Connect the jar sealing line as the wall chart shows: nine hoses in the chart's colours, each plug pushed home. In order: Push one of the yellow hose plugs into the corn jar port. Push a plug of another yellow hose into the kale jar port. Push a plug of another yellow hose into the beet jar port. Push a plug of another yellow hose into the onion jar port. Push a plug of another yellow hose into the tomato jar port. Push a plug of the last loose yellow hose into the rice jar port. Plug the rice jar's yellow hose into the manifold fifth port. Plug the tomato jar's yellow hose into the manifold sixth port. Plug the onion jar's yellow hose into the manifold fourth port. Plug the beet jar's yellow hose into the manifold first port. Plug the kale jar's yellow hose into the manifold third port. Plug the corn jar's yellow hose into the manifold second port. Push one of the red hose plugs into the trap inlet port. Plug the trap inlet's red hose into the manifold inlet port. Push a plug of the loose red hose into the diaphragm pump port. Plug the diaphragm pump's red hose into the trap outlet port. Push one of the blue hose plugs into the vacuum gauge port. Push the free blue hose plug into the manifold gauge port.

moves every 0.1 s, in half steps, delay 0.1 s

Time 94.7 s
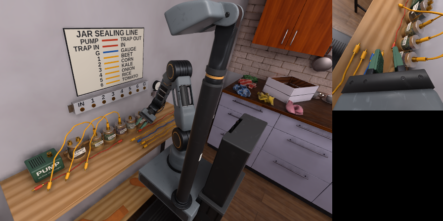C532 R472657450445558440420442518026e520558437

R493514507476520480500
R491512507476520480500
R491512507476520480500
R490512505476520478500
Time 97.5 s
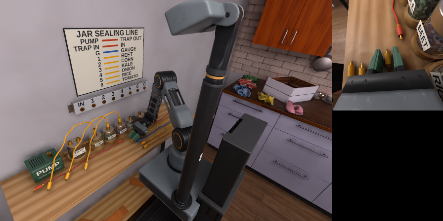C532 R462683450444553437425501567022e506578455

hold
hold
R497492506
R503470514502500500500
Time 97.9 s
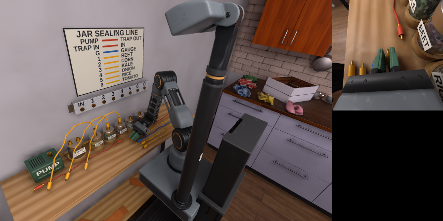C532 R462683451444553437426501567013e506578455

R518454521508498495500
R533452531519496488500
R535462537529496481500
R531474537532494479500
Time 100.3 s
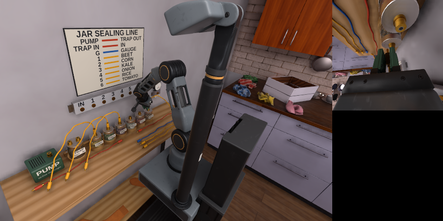C532 R479654505521586546410499543013e512558430

R507506532504500498500
R505504514
hold
hold
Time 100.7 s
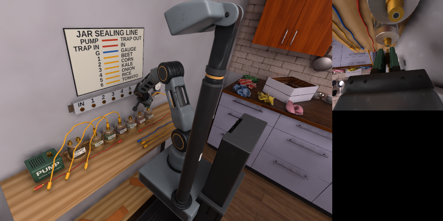C532 R480655511523585548410499543013e510560434

hold
hold
R500502502
R498504504498500498500
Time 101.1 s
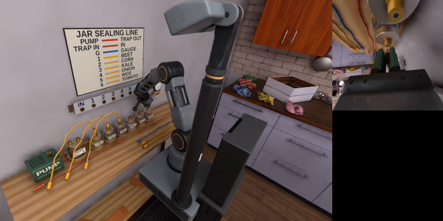C532 R480655511523585548410499543013e510560434

R498508504
R498510502
R500512500
R500512500
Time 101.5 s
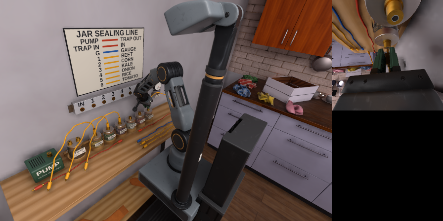C532 R480656512523585548410501543013e509561435

R500510500
R500508500
R500510500
R500512500
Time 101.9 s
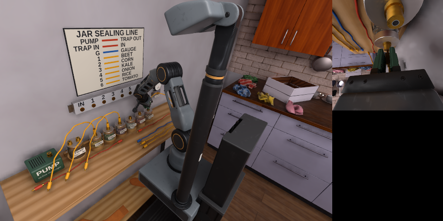C532 R480658512523585548410500543013e509562436

R500512500
R500510500
R500512500
R500514500
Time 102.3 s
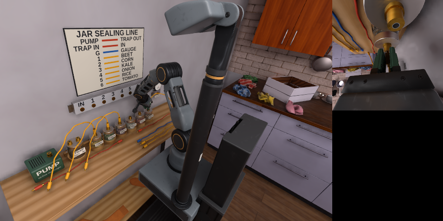C532 R480658512523584548410500543013e509562436

R500518500
R500522500
R500524500
R500526500
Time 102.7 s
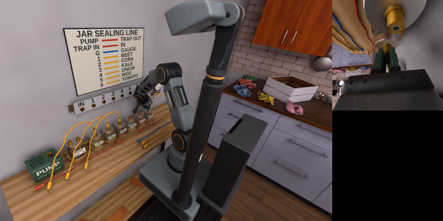C532 R480660512524584549410500543013e508562437

R500526500
R500530500
R498502502498500500500
R500502502496500500500
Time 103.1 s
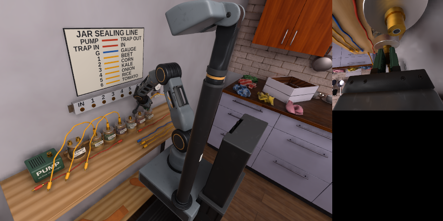C532 R480660512524583550410500543013e508563437

R500502502
hold
hold
hold
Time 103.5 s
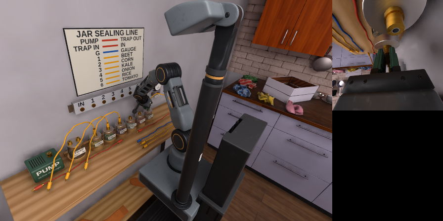C532 R480660512524584548410501543013e508563437

R502502500498500500510
R502502500498500500508
hold
hold
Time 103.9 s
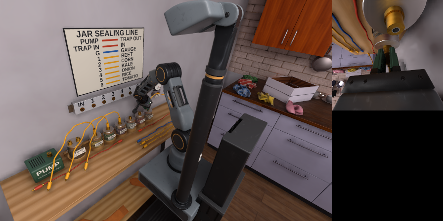C532 R480660512523585548410501543017e508563437

hold
hold
R495498490
R487494469
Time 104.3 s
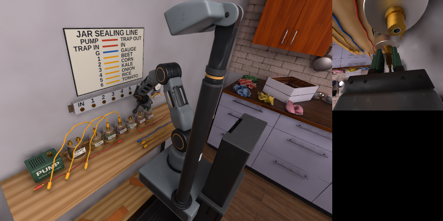C532 R480660512524585548410501543021e508563437

R487494447496500502500
R496500432485502509500
R506506429475504516500
R511508439471506519500
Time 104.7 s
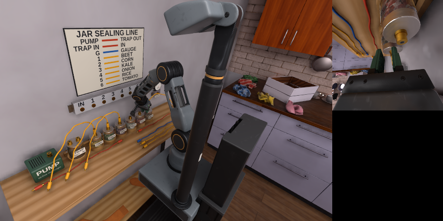C532 R478660500520589541410500544021e509559432

R512508449470506521500
R514510453466506521500
R516510452466506521500
R514508455468506521500
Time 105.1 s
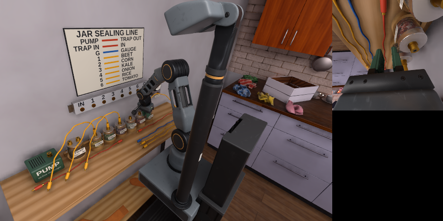C532 R481661488508598519413497549021e515556428

R516508454468506523500
R516508454468506523500
R514508455468506521500
R512508453466506521500
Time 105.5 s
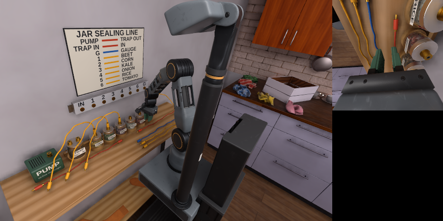C532 R484663478492600496416495554021e519554428

R512506453468506521500
R510506451468506521500
R506506453468504521500
R504506451468504521500
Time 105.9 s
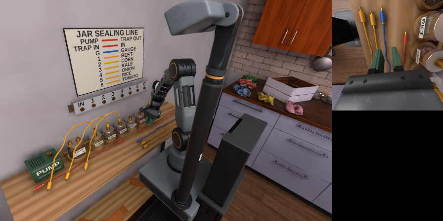C532 R486664468476593473419496558021e522554429

R500506452468506521500
R496506450468506519500
R488508451469506519500
R481514447471506519500
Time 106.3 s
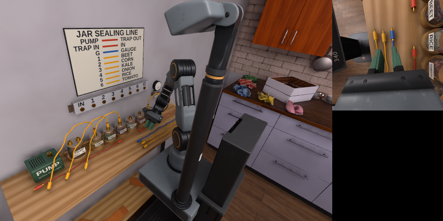C532 R486665457461580454422498562021e523556434

R480522452477504514500
R485532467489502507500
R490532483
R497518494
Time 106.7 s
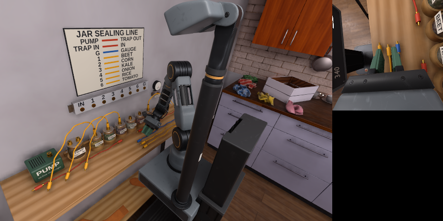C532 R482671448454570445424500565021e521560440

R500504498
hold
hold
R497518494
